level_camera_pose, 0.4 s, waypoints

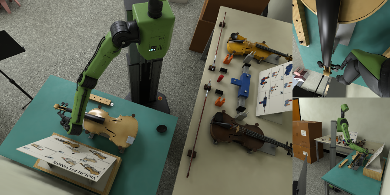R -509 1157 446, -78 6 63, 0 99 -10, 11, tips 15 29 124, 15 67 125, 6 43 74, -10 40 66. Base. Camera 1289, 3 89 45, 100 -3 0
R373789361422506563500599490011t500500500i500500500m500500500r500500500 B500500500

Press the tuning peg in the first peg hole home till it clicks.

R372790362423507564501600491010i501497500 B500500499
